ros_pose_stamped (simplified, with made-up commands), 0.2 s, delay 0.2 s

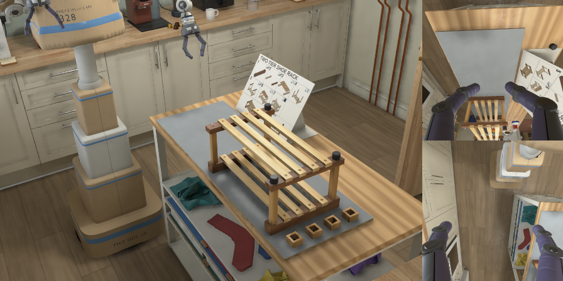R 282 -198 527, 0 0 -100, 0 100 0, 126, tips 0 -74 146, 0 74 147. L 406 441 302, 40 0 -91, 0 100 0, 40, tips 0 28 146, 0 -28 146. Base. Camera 2360 -482 1161, -76 38 -53, 47 88 -5
right_pose: {position: {x: 0.2819, y: -0.1978, z: 0.5268}, orientation: {x: -0.001, y: -1.000, z: 0.000, w: 0.000}}
right_gripper: {position: 0.1261}
right_thumb: {thumb_x: 0.0000, thumb_y: -0.0744, thumb_z: 0.1461}
right_index: {index_x: 0.0000, index_y: 0.0737, index_z: 0.1467}
left_pose: {position: {x: 0.4063, y: 0.4415, z: 0.3019}, orientation: {x: -0.001, y: 0.978, z: -0.001, w: 0.207}}
left_gripper: {position: 0.0397}
left_thumb: {thumb_x: 0.0000, thumb_y: 0.0283, thumb_z: 0.1462}
left_index: {index_x: 0.0000, index_y: -0.0281, index_z: 0.1465}
base: {forward: 0.0000, left: 0.0000, turn_left: 0.000}

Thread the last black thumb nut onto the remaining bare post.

right_pose: {position: {x: 0.2854, y: -0.2032, z: 0.5253}, orientation: {x: -0.001, y: -1.000, z: -0.002, w: 0.001}}
right_index: {index_x: 0.0000, index_y: 0.0736, index_z: 0.1468}
left_pose: {position: {x: 0.4091, y: 0.4370, z: 0.3026}, orientation: {x: -0.001, y: 0.979, z: 0.001, w: 0.205}}
left_gripper: {position: 0.0398}
left_index: {index_x: 0.0000, index_y: -0.0281, index_z: 0.1464}
base: {forward: -0.0066, left: 0.0175, turn_left: 0.000}
